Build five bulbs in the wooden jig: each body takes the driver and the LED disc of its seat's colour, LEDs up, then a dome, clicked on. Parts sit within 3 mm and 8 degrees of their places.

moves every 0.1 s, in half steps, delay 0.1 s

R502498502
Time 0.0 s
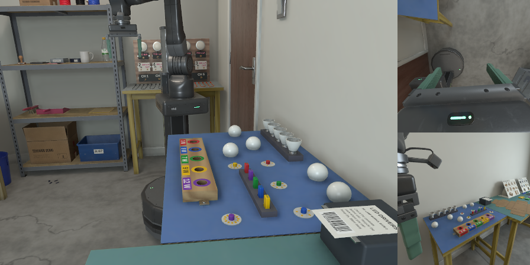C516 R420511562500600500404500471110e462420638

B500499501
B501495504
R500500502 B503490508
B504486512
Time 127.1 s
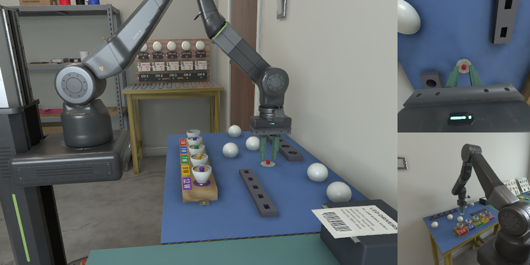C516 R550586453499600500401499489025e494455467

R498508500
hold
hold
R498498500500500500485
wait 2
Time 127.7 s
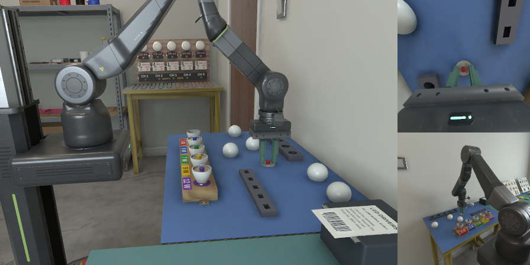C516 R550587453500600500401500489025e494456467

hold
hold
R498498500500500498497
hold
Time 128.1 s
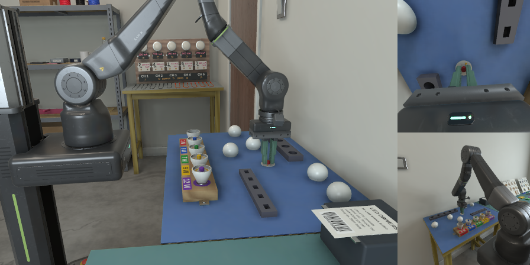C516 R550587453500600500401500489011e494455467

R498498500500500500500
R498496500
R498482500
R494464503
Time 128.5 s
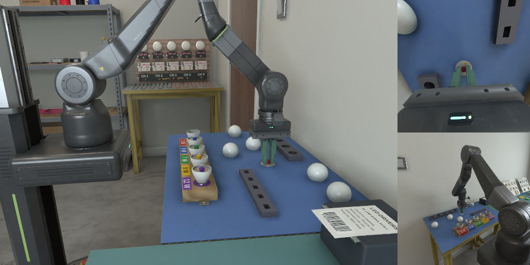C516 R550587453500600500401500489011e493455467

R478448514
R460442526
R438452538
R422466549
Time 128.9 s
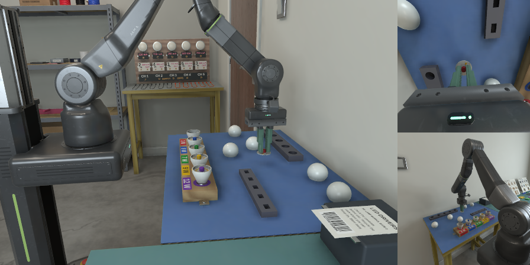C516 R544576457500600500401500489011e484445470

R415474555
R415476555
R415476555
R415476555
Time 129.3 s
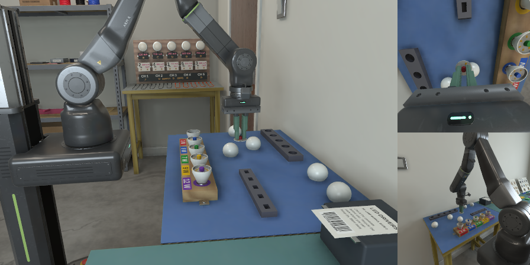C516 R526570469500600500401500489011e470435476

R414476553
R414476553
R414476553
R418476552
